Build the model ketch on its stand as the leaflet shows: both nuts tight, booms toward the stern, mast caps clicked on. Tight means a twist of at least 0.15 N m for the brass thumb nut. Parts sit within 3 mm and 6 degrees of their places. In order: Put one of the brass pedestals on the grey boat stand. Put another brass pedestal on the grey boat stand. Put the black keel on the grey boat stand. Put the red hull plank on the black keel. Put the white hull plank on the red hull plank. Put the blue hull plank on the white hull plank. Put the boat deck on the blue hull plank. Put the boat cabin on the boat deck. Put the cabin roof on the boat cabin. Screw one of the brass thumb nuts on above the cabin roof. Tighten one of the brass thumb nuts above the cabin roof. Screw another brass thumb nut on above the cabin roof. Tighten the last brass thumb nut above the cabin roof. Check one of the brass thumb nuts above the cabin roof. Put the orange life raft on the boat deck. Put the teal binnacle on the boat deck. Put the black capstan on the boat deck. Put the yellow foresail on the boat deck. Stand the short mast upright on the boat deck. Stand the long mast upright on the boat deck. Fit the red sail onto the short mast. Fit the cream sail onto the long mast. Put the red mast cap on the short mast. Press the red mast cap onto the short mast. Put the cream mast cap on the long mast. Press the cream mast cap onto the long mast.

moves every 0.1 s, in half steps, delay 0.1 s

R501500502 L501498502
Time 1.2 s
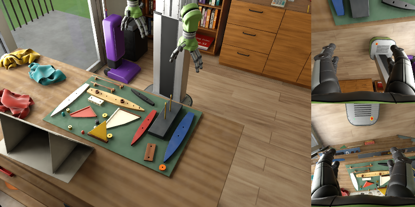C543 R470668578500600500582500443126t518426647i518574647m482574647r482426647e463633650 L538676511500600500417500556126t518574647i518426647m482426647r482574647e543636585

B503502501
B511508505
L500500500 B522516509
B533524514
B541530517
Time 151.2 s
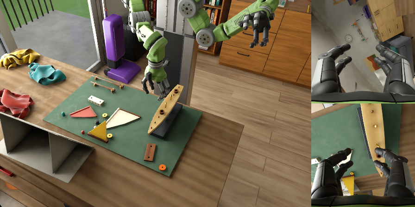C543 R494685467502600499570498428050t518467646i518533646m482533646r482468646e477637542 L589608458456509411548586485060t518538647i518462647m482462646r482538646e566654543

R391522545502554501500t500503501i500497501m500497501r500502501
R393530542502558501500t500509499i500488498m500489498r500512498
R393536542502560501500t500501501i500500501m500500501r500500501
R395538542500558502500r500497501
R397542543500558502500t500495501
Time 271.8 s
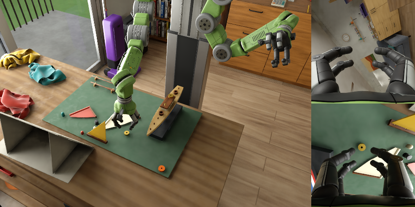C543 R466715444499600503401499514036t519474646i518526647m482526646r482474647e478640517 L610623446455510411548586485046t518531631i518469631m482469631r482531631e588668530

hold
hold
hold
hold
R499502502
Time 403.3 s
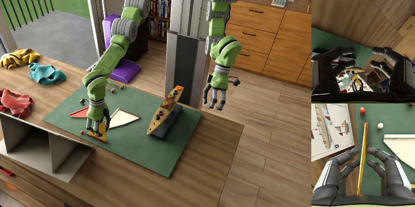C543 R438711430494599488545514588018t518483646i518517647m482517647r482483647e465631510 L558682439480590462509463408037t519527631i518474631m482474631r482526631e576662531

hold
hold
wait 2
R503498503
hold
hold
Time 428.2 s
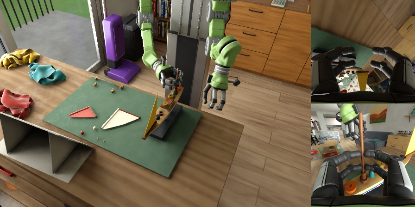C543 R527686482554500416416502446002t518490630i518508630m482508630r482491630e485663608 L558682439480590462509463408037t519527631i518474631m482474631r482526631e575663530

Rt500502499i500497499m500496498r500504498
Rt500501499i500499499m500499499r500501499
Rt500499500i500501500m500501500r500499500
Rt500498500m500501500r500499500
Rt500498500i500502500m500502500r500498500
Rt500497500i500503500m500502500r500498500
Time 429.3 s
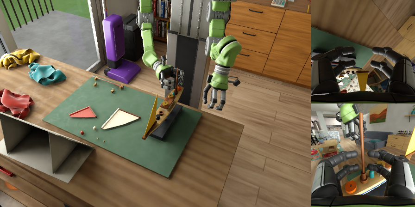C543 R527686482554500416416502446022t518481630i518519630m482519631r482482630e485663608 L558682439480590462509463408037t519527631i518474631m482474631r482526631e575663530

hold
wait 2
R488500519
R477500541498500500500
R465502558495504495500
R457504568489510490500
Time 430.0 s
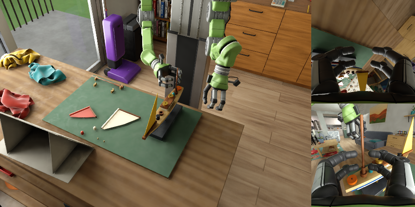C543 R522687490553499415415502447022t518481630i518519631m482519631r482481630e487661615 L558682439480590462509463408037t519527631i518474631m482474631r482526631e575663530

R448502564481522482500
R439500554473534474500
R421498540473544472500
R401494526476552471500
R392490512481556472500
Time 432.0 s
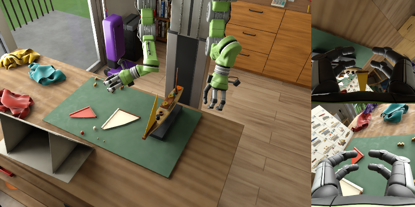C543 R434701497414551498515528595022t518481630i518519631m482519631r482481630e488669575 L558682439480590462509463408037t519527631i518474631m482474631r482526631e575663530

R447534560530530439500
R453534571526526436500
R464532581519522436500
R476530586513520435500
R488528585507518436500
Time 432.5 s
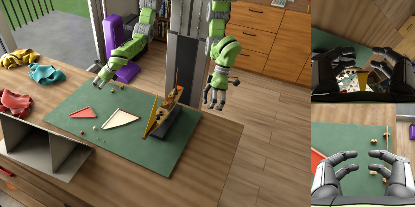C543 R424712517460587529542490590022t518481630i518519631m482519631r482481630e482664569 L558682439480590462509463408037t519527631i518474631m482474631r482526631e575663530

R500522582500518440500
R509516572495516446500
R515512560491512455500
R513506544492508467500
R511504528495506479500
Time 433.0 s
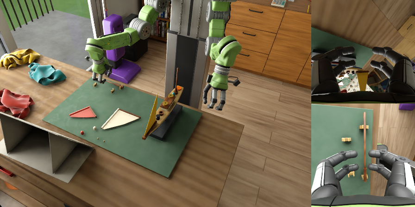C543 R428717535507596526544474586022t518481630i518519631m482519631r482481630e479660572 L558682439480590462509463408037t519527631i518474631m482474631r482526631e575663530

R508502517497504488500
hold
hold
hold
R500502502t500501500
R501516504t500502500i500498500m500498500r500501500
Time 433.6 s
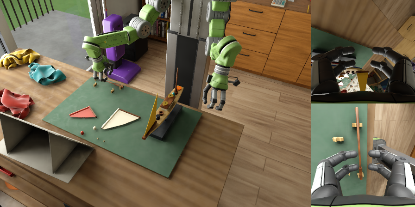C543 R429717536512596524544473586022t518481630i518519631m482519631r482481630e478660573 L558682439481590462509463408037t519527631i518474631m482474631r482526631e575663530

R503532505500500498500t500504498i500494497m500494497r500506497
R503538503t500501500i500499500m500498500r500501500
R500534502t500503499i500495498m500495498r500506498
R500528502t500499501i500501501m500501501r500499501
R500520502t500501499i500497499m500497499r500503499
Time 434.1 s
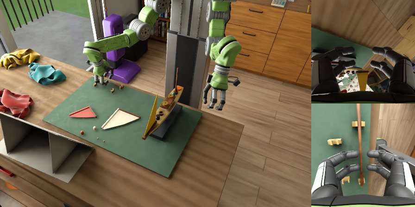C543 R429726537513596525544472586014t518485629i518515629m482514629r482486629e478664573 L558682439481590462509463408037t519527631i518474631m482474631r482526631e575663530

R500510502t500499501i500502501m500502501r500498501
Ri500502501m500502501r500498501
hold
Ri500501501
Rt500503501i500498501m500498501r500502501
Rt500505500i500496500m500496500r500504500
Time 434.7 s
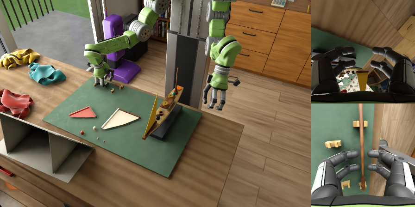C543 R429728537513596524544473586017t518484630i518517630m482516630r482484630e478664573 L558682439481590462509463408037t519527631i518474631m482474631r482526631e575663530

Rt500505500i500495500m500495500r500505500
Rt500504500i500495500m500495500r500505500
Rt500503500i500495500m500495500r500505500
Rt500498500i500495500m500495500r500505500
R502500501i500495500m500495500r500499500
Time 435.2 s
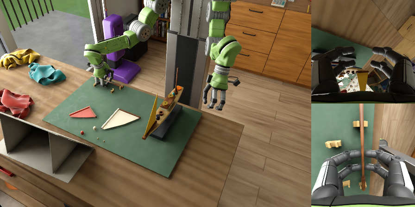C543 R429728537513596524544473586004t518490631i518510631m482510631r482490631e478664573 L558682439481590462509463408037t519527631i518474631m482474631r482526631e575663530

Rt500501499i500498499m500498499r500502499
Rt500505498i500496497m500495497r500506497
Ri500496496m500495496r500507496
hold
hold
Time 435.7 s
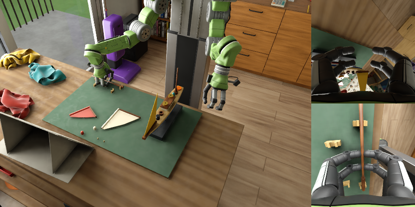C543 R429728537513596524544473586002t518490630i518508630m482508630r482490630e478664573 L558682439481590462509463408037t519527631i518474631m482474631r482526631e575663530

R509486518
R514476534500500502500
R508472531503502505500i500497499r500505498
R487470515505502511500
R453466493506504525500
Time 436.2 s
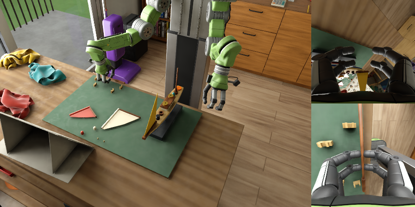C543 R430723542510596525545473585002t518490630i518508630m482508630r482490630e482663576 L558682439480590462509463408037t519527631i518474631m482474631r482526631e575663530

R423460471509504537500
R410454462512506549500
R410448460514508556500
R416444461514510567500
R425442461512510575500
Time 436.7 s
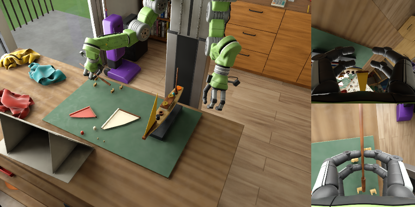C543 R407711534473589536559486580002t518490630i518508630m482508630r482490630e476663568 L558682439481590462509463408037t519527631i518474631m482474631r482526631e575663530

R442446463509506578500
R457448465507502579500
R474450467503498580500
R488452468499492581500
R502450465497484579500
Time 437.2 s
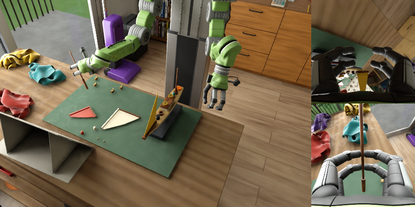C543 R393695524423548542558525577002t518490630i518508630m482508630r482490630e480668566 L558682439481590462509463408037t519527631i518474631m482474631r482526631e575663530

R514450464494478578500
R527450460491470574500
R539448458490462570500
R552448452489456566500
R562450450488452563500t500503497m500496498
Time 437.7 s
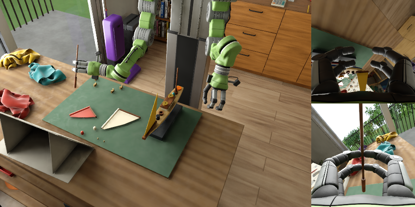C543 R399679512402488517508556582002t518490630i518508630m482508630r482490630e485673574 L558682439481590462509463408037t519527631i518474631m482474631r482526631e575663530

R572452448488448559500
R581456445489444556500
R588460446492442551500
R590464447494442545500
R594466448495442540500
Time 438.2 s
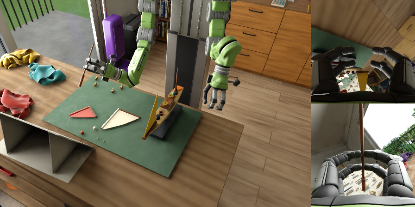C543 R420666495422442476442552563002t518491629i518508630m482508630r482491630e488675581 L558682439481590462509463408037t519527631i518474631m482474631r482526631e575663530

R597470450497444540500
R597474450501444537500
R599478449503444536500
R599480451504444534500
R599482451508442533500
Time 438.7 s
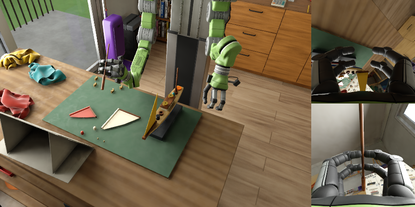C543 R448657480466422447406526522002t518491629i518508630m482508630r482491630e488676581 L558682439481590462509463408037t519527631i518474631m482474631r482526631e575663530

R599486451512442534500
R601490451515444535500
R599496449521444536500
R598502447528444538500
R596510448537444540500
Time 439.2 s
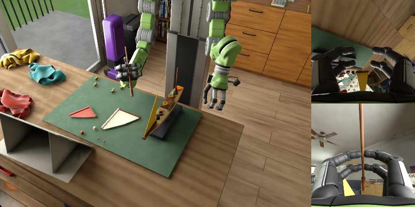C543 R476655465522429433404497472002t518491629i518508630m482508630r482491630e486675575 L558682439481590462509463408037t519527631i518474631m482474631r482526631e575663530

R592518449543448541500
R588528454551456539500
R581534460557462538500t500503499r500506497
R571536472555474532500
R560532483549484525500
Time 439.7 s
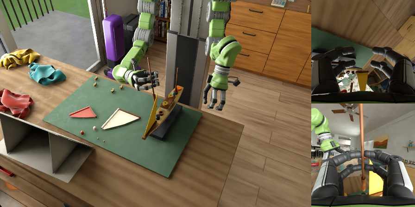C543 R504664451570480431429492430002t518491629i518508630m482508630r482491630e483670568 L558682439481590462509463408037t519527631i518474631m482474631r482526631e575663530

R546524493537490518500
R528514497523496511500
R515508501512498505500
hold
hold
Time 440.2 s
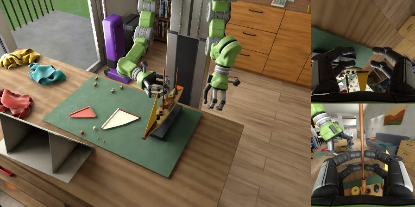C543 R511669450574500433433500426002t518491630i518508630m482508630r482491630e484668567 L558682439480590462509463408037t519527631i518474631m482474631r482526631e575663530

hold
hold
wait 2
R491502490502500500500
R485506479504500501500
R488504484
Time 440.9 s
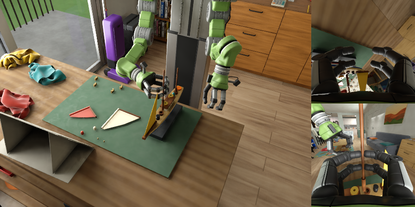C543 R509670447574501433433501426002t518491630i518508630m482508630r482491630e483668564 L558682439480590462509463408037t519527631i518474631m482474631r482526631e575663530

R495500495
hold
hold
hold
hold
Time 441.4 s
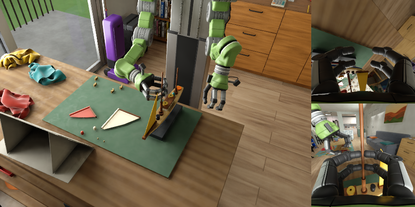C543 R509670446574502433433501426002t518491630i518508630m482508630r482491630e483668563 L558682439480590462509463408037t519527631i518474631m482474631r482526631e575663530

hold
hold
hold
hold
R500498502498500499500
R500500502
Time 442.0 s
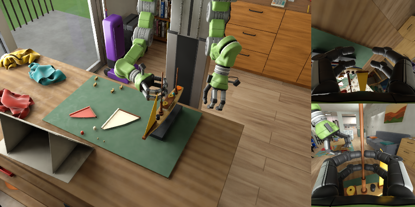C543 R509670446574501433433501426002t518491630i518508630m482508630r482491630e483668563 L558682439480590462509463408037t519527631i518474631m482474631r482526631e575663530

R499504502
R499508502
R500510502
R500510502
hold
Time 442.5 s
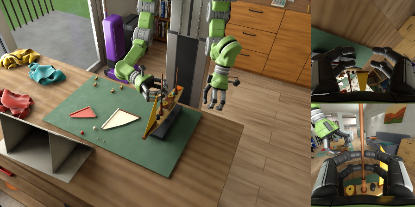C543 R509672446574501433433501426002t518491630i518508630m482508630r482491630e483668563 L558682439480590462509463408037t519527631i518474631m482474631r482526631e575663530

hold
hold
R500508502
R500516502
R500520502
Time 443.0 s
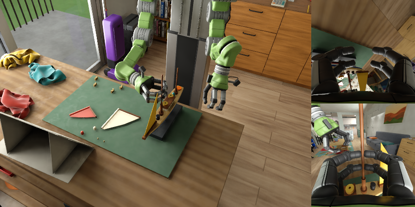C543 R509674446574500433433500426002t518491630i518508630m482508630r482491630e483668563 L558682439480590462509463408037t519527631i518474631m482474631r482526631e575663530

R500518502
hold
R499500502
hold
hold
Rt500502499i500497499m500497499r500504498
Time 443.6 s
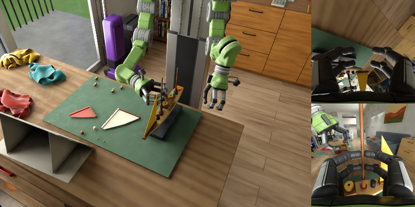C543 R508676446574500433433500426002t518491630i518508630m482508630r482491630e483669562 L558682439480590462509463408037t519527631i518474631m482474631r482526631e575663530

Rt500501500i500499500m500499500r500502500
Rt500499500i500501500m500501500r500499500
Rt500499500r500499500
Rt500498499i500502499m500502499r500498499
Rt500497500i500502500m500502500r500498500
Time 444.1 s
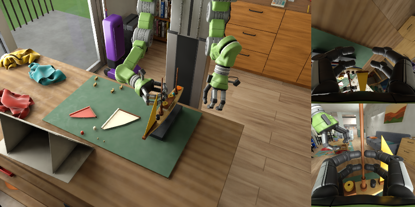C543 R508676446574501433433500426005t518489630i518510630m482510630r482489631e483669562 L558682439480590462509463408037t519527631i518474631m482474631r482526631e575663530

Rt500494500i500506500m500506500r500494500
Rt500493500i500508500m500508500r500493500
Rt500495500i500507500m500507500r500494500
hold
hold
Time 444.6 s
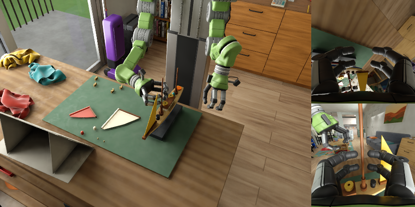C543 R508676446574500433433500426021t518481630i518518630m482518630r482482631e483669562 L558682439480590462509463408037t519527631i518474631m482474631r482526631e575663530

Rt500500501
hold
hold
R485498516t500499500r500499500
R469498532
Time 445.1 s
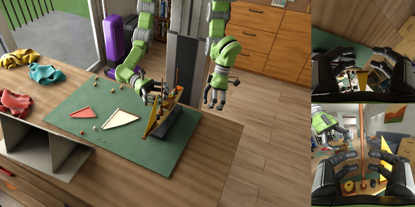C543 R507676447574501433433501426022t518481631i518519630m482519630r482481631e483669563 L558682439480590462509463408037t519527631i518474631m482474631r482526631e575663530

R457498541
R450494539497502495500
R439480519487510481500
R427466497476518469500
R417454489469524458500
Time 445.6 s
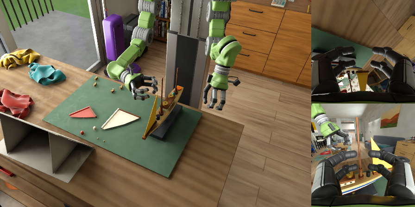C543 R492672453568485428428503431023t518480631i518519630m482519630r482480631e481670567 L558682439480590462509463408037t519527631i518474631m482474631r482526631e575663530

R412448493465526451500
R409444499464528447500
R407444506466528446500
R406450513468528446500
R403456515468528446500
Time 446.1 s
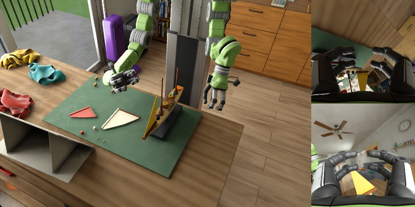C543 R465656453531438428418521447023t518480631i518519630m482519630r482480631e479672564 L558682439480590462509463408037t519527631i518474631m482474631r482526631e575663530

R399464518468528444500
R398474523469528442500
R397486525471530441500
R399494527471530439500
R400506530472530437500
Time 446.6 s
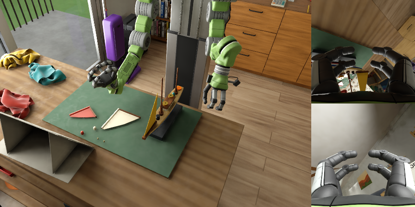C543 R433650461470419450426553458023t518480631i518519630m482519630r482480631e478671559 L558682439481590462509463408037t519527631i518474631m482474631r482526631e575663530

R402516530472530435500
R408528527471530433500
R415540523473530430500
R427548520475528432500
R434552518475526430500
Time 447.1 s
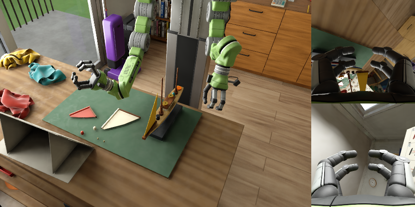C543 R410659468422441480452577458023t518480631i518519630m482519630r482480631e479668549 L558682439481590462509463408037t519527631i518474631m482474631r482526631e575663530

R445554511477526430500
R452554507477526430500
R458554506474524428500
R462554503474524428500
R466552504475522430500
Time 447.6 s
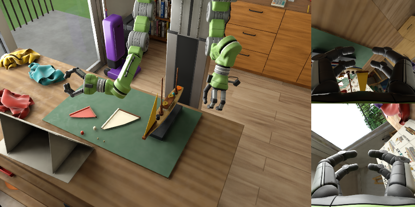C543 R396676471400500509495583445023t518480631i518519630m482519630r482480631e477660538 L558682439480590462509463408037t519527631i518474631m482474631r482526631e575663530

R466552506477522430500
R468554512476520428500
R473558517476516428500
R482564521476514428500
R491568523478510425500
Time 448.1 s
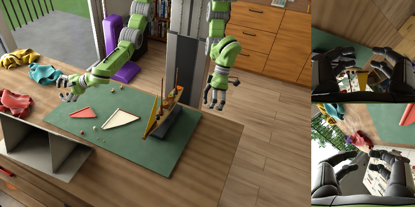C543 R389695474424563518532560426023t518480631i518519630m482519630r482480631e467653534 L558682439480590462509463408037t519527631i518474631m482474631r482526631e575663530

R506568523478506425500
R522570521476504428500
R538564520474502428500
R547556517473498430500
R550542512475496440500
